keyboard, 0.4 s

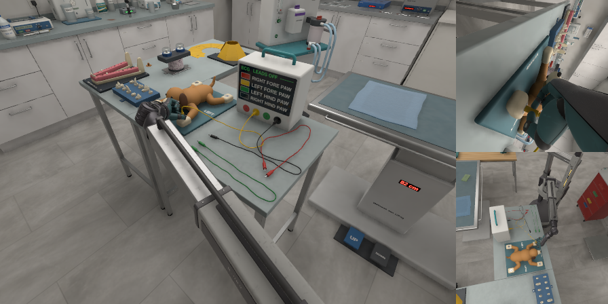R -186 530 820, 76 47 46, -56 9 83, 0, tips 18 38 104, 19 57 103, 7 32 70, -8 29 65, -17 31 57. Base. Camera 1438, 0 67 74, 100 0 0

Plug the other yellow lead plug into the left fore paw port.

> f3 thumb -1 -1 1
